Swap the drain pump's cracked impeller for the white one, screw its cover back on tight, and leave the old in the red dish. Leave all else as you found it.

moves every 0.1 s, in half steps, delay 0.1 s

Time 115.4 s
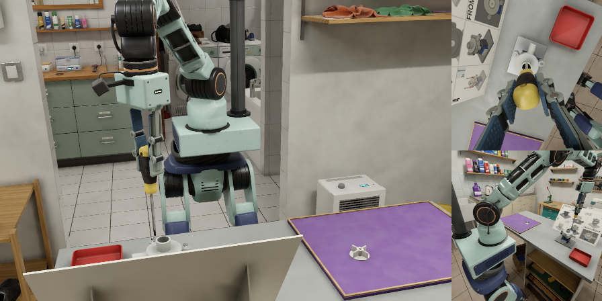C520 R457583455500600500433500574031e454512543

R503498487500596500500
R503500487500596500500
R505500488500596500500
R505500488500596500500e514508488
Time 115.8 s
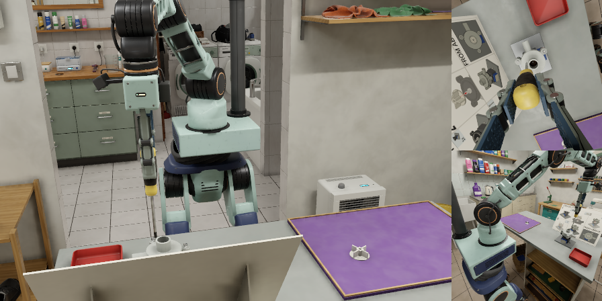C520 R457583453500600500499500600031e459513541

R503502489500596500500e512508487
R503502487498596501500e514506488
R505500488498594501500
R505500488500592500500
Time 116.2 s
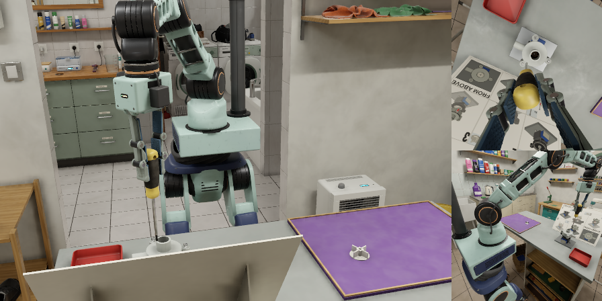C520 R458583450500600500566500575031e462515538

R502504490500586500500
R501504493501564502500
R503502496500542500500
R502502499500520500500
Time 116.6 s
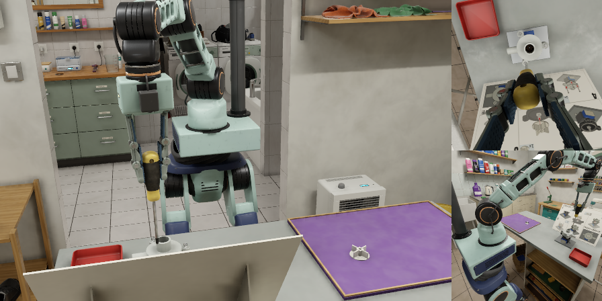C520 R459584448500600500596500529031e466517536

R500500500500506500500
hold
R500498500500500500500
R498500501
R498506496
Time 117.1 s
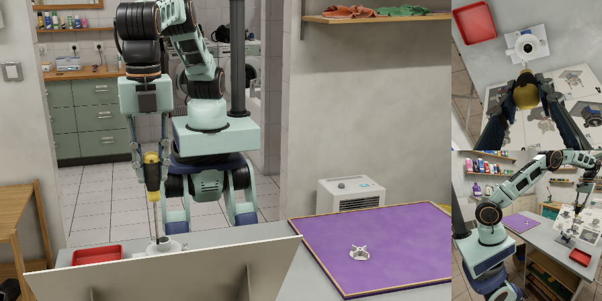C520 R459584448500600500597500523031e466517536

R496516493
R495528489
R495536489
R497534495
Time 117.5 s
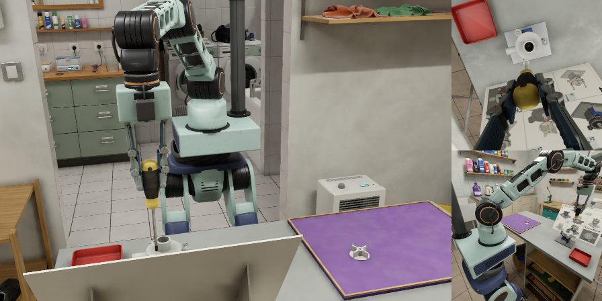C520 R458588446500600500597500523031e466519534

R499524498
R500514500
R500510500500494500500
R500508500500456500500
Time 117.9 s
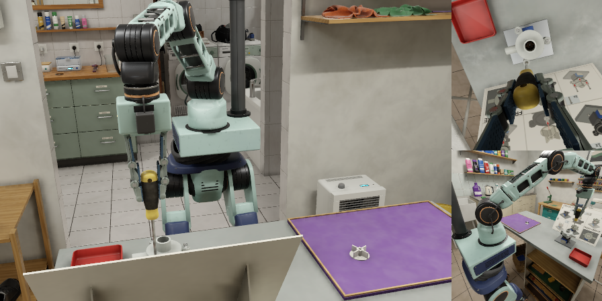C520 R458593446500600500597500524031e466520533

R500508500500416500500e480504501
R500508500500400500500e478504500
R499508498501396497500
R499508498501394497500
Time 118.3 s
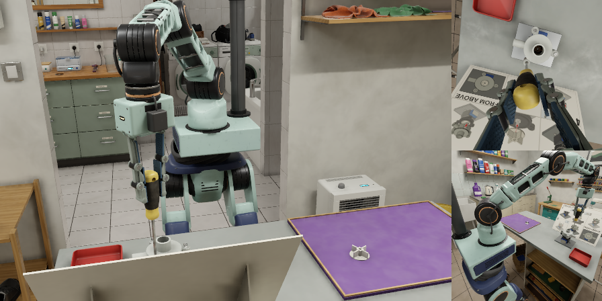C520 R458593446500600500566501575031e463520534

R500508500500394500500
R500508500500394500500
R499508498500394500500
R499508498501394497500
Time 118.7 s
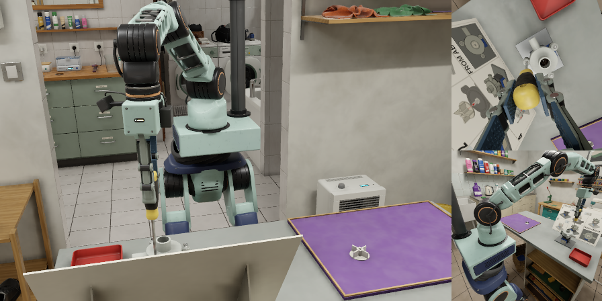C520 R458593446500600500493500600031e460521534

R499508498499392498500e478508500
R499508498499394498500e476508501
R499508498499394498500e480506501
R499508498499394498500e482506500
